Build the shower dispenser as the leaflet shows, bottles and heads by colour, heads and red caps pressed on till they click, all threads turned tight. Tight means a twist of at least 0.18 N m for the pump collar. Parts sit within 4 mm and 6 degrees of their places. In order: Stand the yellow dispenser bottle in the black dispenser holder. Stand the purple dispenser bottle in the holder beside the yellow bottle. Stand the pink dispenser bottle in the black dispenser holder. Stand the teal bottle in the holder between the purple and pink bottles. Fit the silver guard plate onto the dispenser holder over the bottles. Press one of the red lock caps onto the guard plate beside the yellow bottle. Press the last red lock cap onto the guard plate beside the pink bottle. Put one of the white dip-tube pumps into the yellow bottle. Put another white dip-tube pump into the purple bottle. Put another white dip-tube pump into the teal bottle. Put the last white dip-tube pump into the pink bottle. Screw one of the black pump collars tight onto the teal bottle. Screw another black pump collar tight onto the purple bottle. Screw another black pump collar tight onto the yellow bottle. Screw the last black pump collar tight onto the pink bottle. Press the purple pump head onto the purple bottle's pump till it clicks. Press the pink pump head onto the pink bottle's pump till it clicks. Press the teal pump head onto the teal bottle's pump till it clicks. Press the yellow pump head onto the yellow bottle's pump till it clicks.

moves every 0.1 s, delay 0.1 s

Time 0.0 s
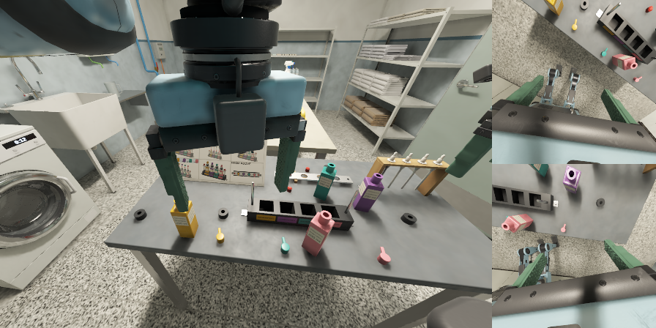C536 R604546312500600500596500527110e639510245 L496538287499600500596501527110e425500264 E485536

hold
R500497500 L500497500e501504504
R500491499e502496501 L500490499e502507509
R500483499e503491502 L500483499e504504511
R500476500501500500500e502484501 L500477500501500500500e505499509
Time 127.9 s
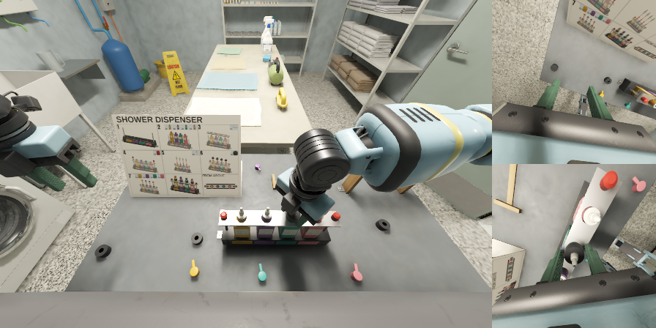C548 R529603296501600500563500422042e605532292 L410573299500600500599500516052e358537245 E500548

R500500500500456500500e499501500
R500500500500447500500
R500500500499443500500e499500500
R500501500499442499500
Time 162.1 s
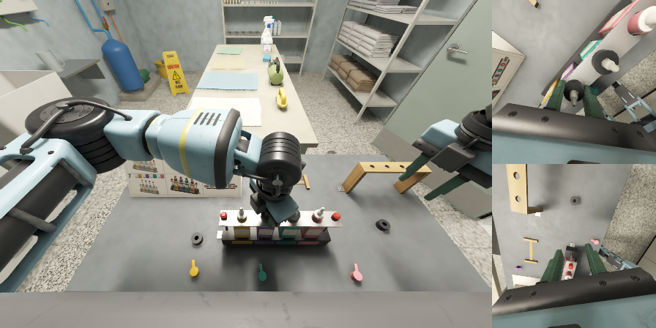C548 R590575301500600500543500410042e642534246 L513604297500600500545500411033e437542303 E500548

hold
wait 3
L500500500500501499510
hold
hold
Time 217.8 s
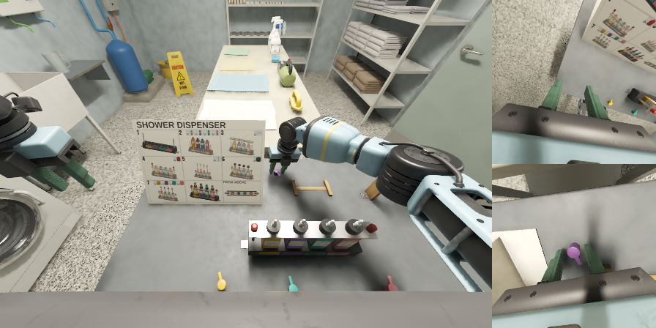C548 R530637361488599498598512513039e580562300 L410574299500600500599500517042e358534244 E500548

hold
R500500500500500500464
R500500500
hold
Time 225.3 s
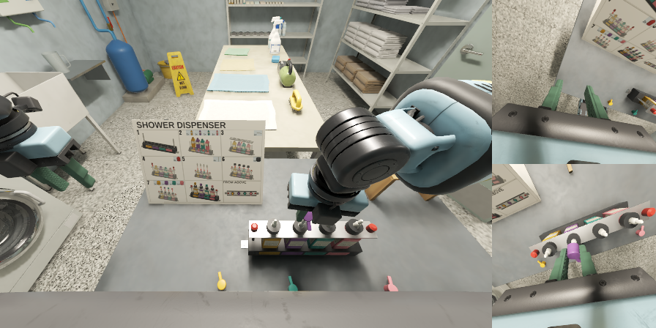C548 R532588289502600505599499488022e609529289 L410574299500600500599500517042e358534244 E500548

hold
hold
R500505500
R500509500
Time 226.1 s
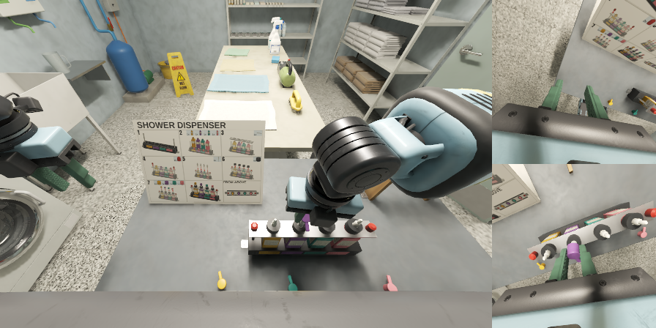C548 R532591289502600506599499488022e608531291 L410574300500600500599500517042e358534245 E500548

R501523500
hold
R501508503
hold
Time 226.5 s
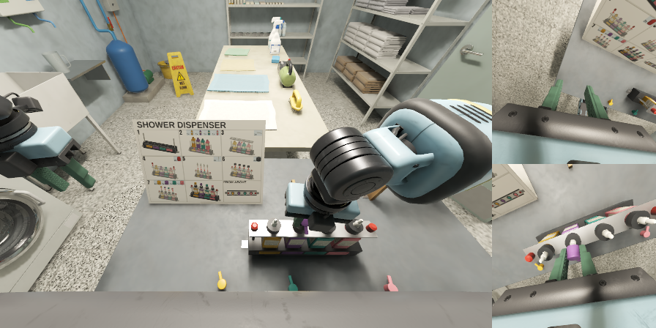C548 R532594288502600505599499488022e608533291 L410574299500600500599500517042e358534244 E500548

R501507503
R501503503
R501499503
R501498503
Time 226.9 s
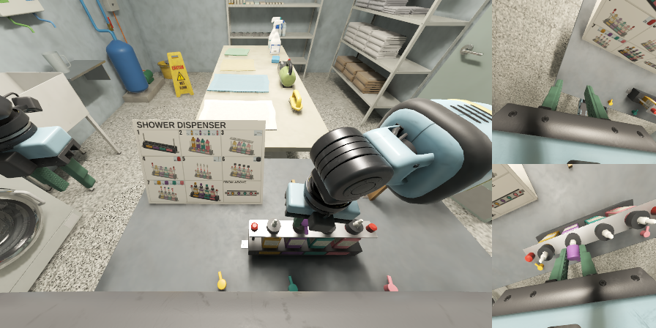C548 R532594288502600504599499488022e608533290 L410574299500600500599500517042e358534244 E500548

hold
hold
hold
R500488503500500500500
R500479502498500501500
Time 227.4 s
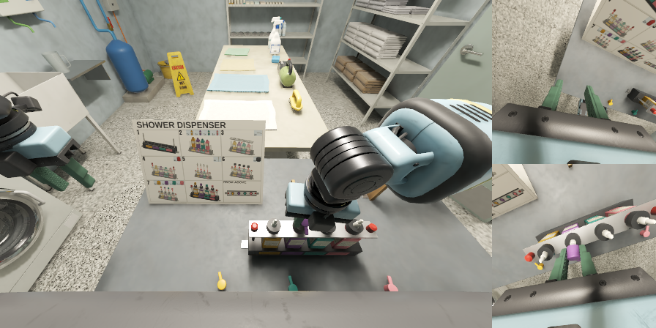C548 R532594288502600504599499488022e609533290 L410574299500600500599500517042e358534244 E500548

R500479500497500501500
R500485499497500501500
hold
R500498500
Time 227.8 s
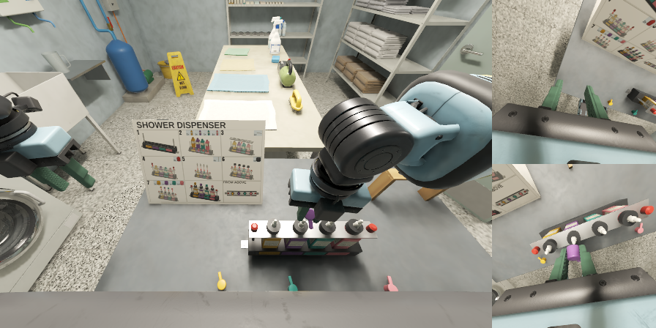C548 R532585288500600500599500488022e609530289 L410574299500600500599500517042e358534244 E500548

hold
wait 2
R500504501503501502500
R499507502505502504500
R500509501503501504500e505504496
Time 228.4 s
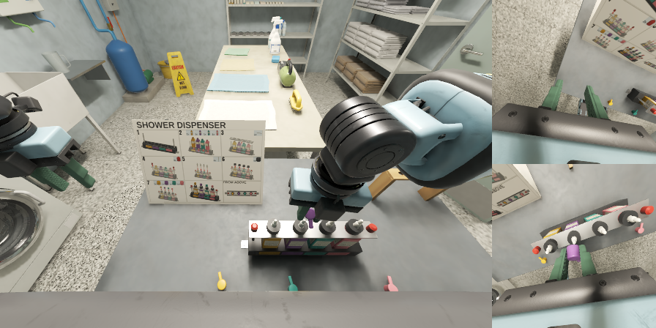C548 R532586288499600502599501487022e610530288 L410574299500600500599500517042e358534244 E500548

R500509501e503502498
R500508500
R500506500
R500503500
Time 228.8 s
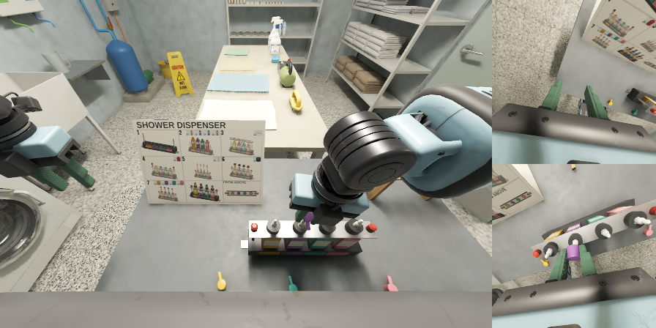C548 R532590289496600504599505487022e612531288 L410574299500600500599500517042e358534244 E500548

R500501500
hold
hold
R500505500
R500510500
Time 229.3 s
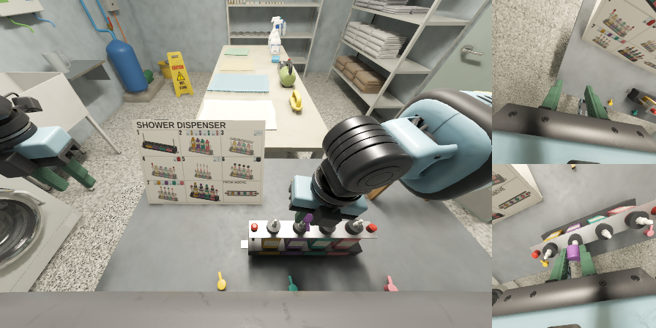C548 R532591289496600504599505486022e612532288 L410574299500600500599500517042e358534244 E500548

R500512500
R500516500
R500520500
R501523500
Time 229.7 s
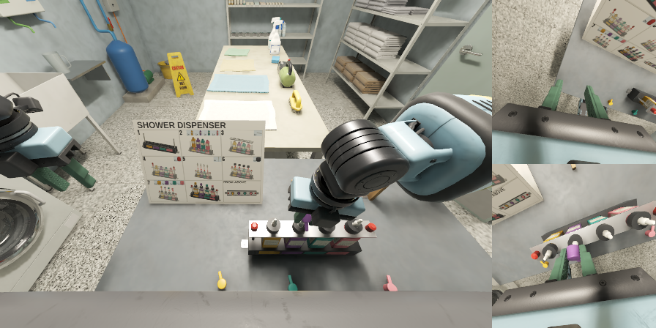C548 R532592290495600506599505486022e612533289 L410574300500600500599500517042e358534245 E500548

hold
hold
hold
hold
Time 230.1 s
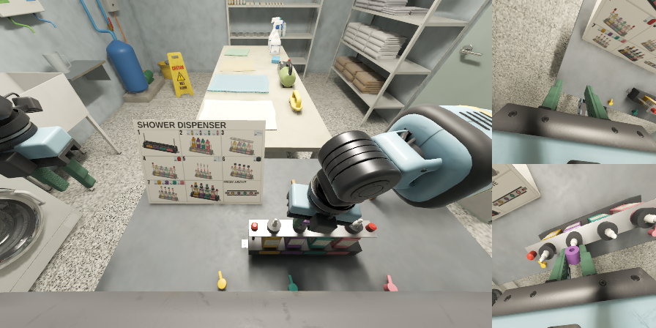C548 R532595288495600504599505487022e612535289 L410574300500600500599500517042e359534245 E500548

R502505506
R502502506
R502500506
R502498506
hold
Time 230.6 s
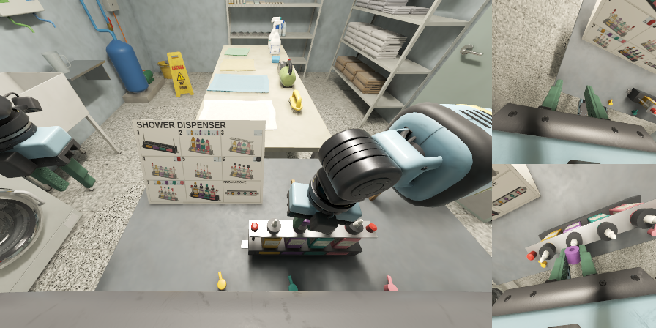C548 R532595288495600503599505487022e612535288 L410574299500600500599500517042e358534244 E500548

R501499504502501499500
hold
hold
R501493503500500499500
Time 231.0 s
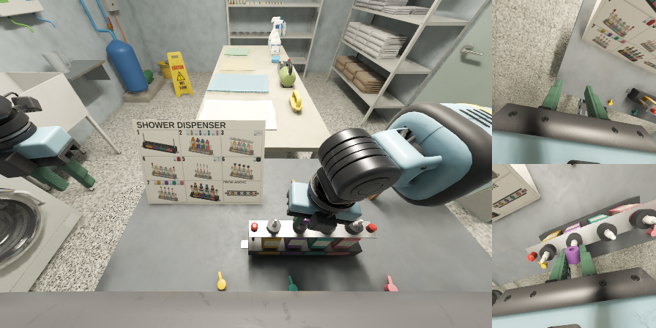C548 R532595288496600504599505486022e611535289 L410574299500600500599500517042e358534244 E500548

R501486502499500498500
R501482501498500498500
R501482499497500498500
R500485499498500498500
